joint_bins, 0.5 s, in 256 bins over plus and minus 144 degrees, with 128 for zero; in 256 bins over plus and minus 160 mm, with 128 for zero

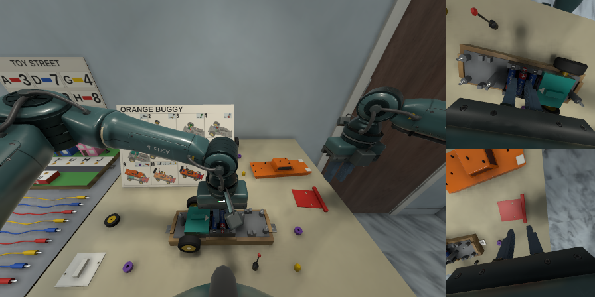R joints 109 66 -100 109 -81 94 41, 420 -318 133, 1 0 -100, 2 -100 0, 25. L joints 103 16 -103 114 -82 76 -84, 339 2 59, 0 0 -100, -2 100 0, 17. Torso joints 276. Base. Head 0 35. Camera 117 0 442, 82 0 -57, 0 -100 0

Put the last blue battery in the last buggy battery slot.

128 128 128 128 128 128 128 58 129 128 129 128 129 129 128 41 128 128 128 128 128 128
